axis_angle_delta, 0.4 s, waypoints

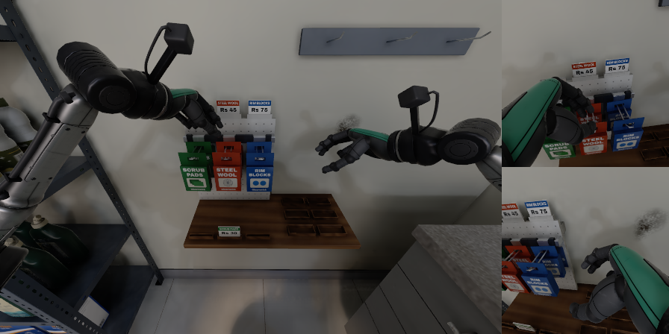R 546 -183 303, 20 69 -69, 98 -15 14, 60, tips 15 10 124, 23 85 125, 7 84 125, -10 40 66, -21 39 59. L 560 82 376, 32 -52 -79, -95 -19 -26, 12, tips 16 -33 124, 23 -60 126, 6 -60 126, -10 -40 66, -21 -39 59. Base. Head 0 22. Camera 175 0 516, 84 0 -54, 0 -100 0

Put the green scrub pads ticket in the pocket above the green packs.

right position: 0.0 0.1 0.0; rotation: -0.75 0.26 -0.61 0.1; gripper: 6.0; thumb: 0.0 0.0 0.0; index: 0.0 0.0 0.0; middle: -0.1 0.1 0.0; ring: 0.0 0.0 0.0; little: 0.0 0.0 0.0
left position: -3.6 -0.4 -9.3; rotation: -0.61 0.59 -0.53 8.1; gripper: 1.2; thumb: 0.0 0.0 0.0; ring: 0.0 0.0 0.0; little: 0.1 0.1 0.0
base: 0.0 0.0 0.0
